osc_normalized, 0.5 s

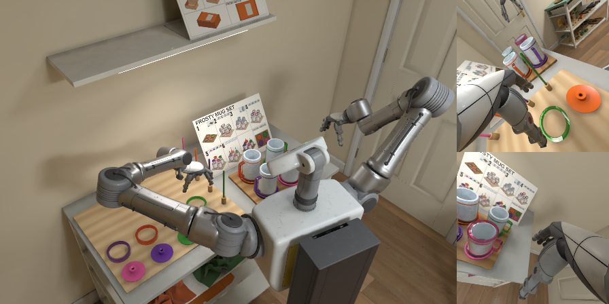R 489 -465 269, 0 0 -100, 100 0 0, 104, tips 9 -10 133, 25 112 135, 7 113 135, -11 113 131. L 572 151 133, -1 -1 -100, -9 100 -1, 104, tips 9 10 133, 25 -113 135, 7 -112 135, -11 -44 71. Base. Camera -547 536 1320, 69 -33 -64, -42 -91 1

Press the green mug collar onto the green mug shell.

[-0.001, 0.002, 0.001, 0.000, 0.000, 0.000, -1.00, 0.000, 0.000, 0.000, 0.000, 0.000, 0.000, 0.000, 0.000, 0.000, 0.000, 0.000, 0.000, 0.004, 0.078, -0.191, 0.000, 0.000, 0.000, -1.00, 0.000, 0.000, 0.000, 0.000, 0.000, 0.000, 0.000, 0.000, 0.000, 0.000, 0.000, 0.000, 0.000, 0.000, 0.000]
